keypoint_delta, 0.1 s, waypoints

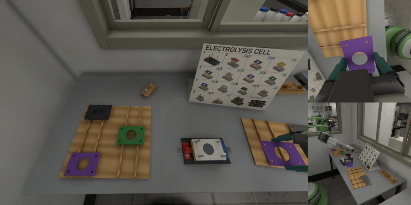R 473 420 42, 1 100 0, -6 0 -100, 83. Base. Camera 530, 0 85 52, 100 0 0

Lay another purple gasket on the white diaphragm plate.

R402489509496500490504499509 B500499500
